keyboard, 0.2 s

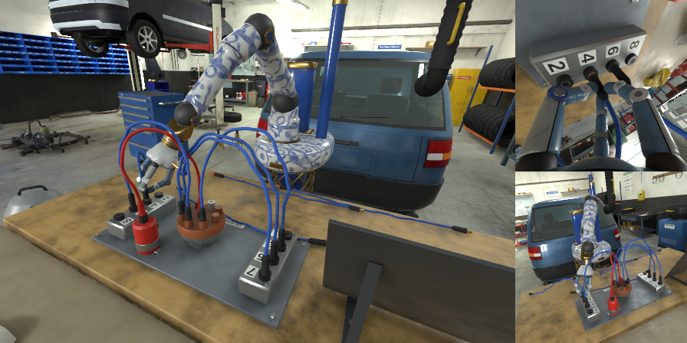R -325 328 618, -52 83 -22, -71 -56 -44, 12, tips 0 -14 145, 11 7 146, -12 8 146. Base. Camera 432, 1 39 92, 100 -3 0

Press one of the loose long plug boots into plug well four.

> f6 z8
